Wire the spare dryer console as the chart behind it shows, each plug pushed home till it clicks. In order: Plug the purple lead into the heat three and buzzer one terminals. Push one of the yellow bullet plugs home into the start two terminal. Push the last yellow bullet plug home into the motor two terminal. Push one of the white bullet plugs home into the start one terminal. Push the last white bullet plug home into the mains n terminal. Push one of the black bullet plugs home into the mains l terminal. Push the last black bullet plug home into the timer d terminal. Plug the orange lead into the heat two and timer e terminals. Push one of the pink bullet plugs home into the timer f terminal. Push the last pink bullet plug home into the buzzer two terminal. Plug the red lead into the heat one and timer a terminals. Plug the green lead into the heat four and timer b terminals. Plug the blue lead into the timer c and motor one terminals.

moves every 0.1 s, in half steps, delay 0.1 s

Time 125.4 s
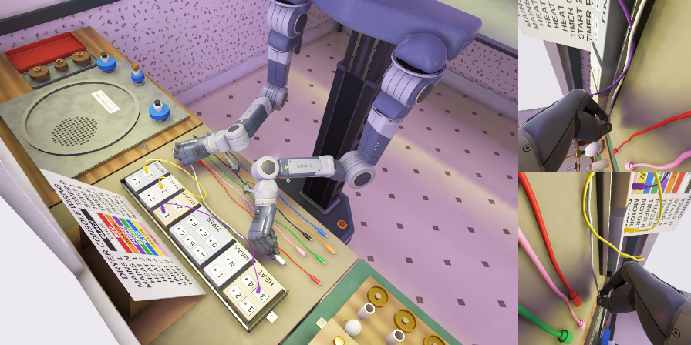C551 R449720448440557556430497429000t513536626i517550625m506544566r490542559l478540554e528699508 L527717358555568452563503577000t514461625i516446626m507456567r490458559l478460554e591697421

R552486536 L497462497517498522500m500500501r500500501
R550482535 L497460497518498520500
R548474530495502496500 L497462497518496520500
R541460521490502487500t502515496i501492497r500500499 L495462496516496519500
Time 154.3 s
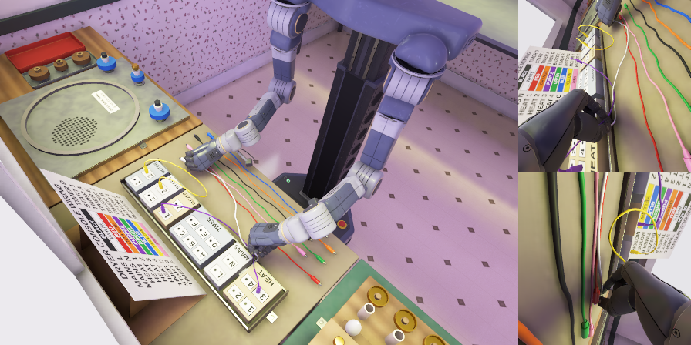C551 R456725443428557541453503412000t515536624i516558625m507544570r490542561l479540557e536699517 L518717358489597477590500457000t513459623i518449625m506456568r490459560l479460554e593693408

R500502500511500494500t500497500r500499505l500500502
R500504500509500495500m500500502r500500502 Lt501497499
Rm500499501r500500502
Ri499503501
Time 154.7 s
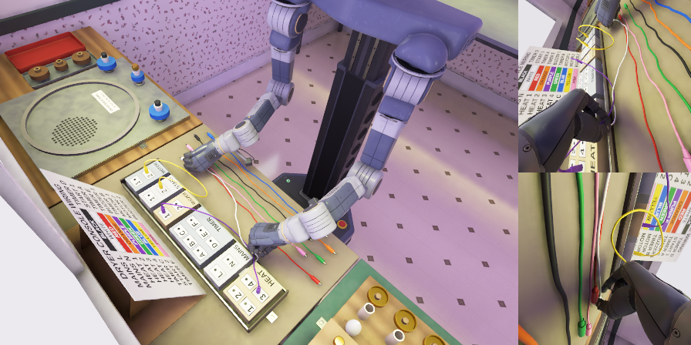C551 R456725443430557544453510412005t515532624i516560625m507545573r490540566l479539560e534699515 L518717358489597477590500457000t513459623i518449625m506456568r490459560l479460554e593693408

Rm500499501
hold
Ri499504501
hold
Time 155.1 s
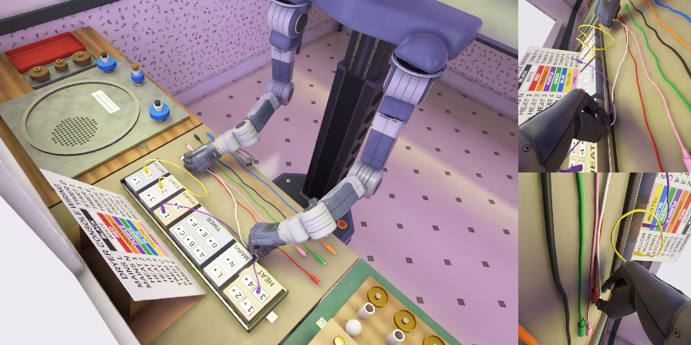C551 R456725443430557544453510412004t515532624i516560625m507544574r490540566l479539560e533699514 L518717358489597477590500457000t513460623i518449625m506456568r490459560l479460555e593693408

hold
R503504503493500501500t500505500i500498501
R504502506490500504500i500497501
R502502505492500503500t500505500i501496500
Rt500505500i501492499
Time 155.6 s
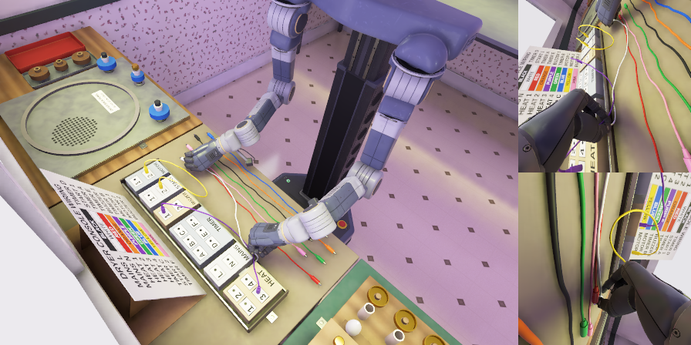C551 R456725443429557541453505412001t515536624i515560626m507544574r490540566l479539560e535699516 L518717358489597477590500457000t513460623i518449625m506456568r490459560l479460554e593693408

Rt500504500i501492499
Rt500504500i501493499
Rt501503499i501495498
Rt501509497i502489496m500500498r500501498l500500498
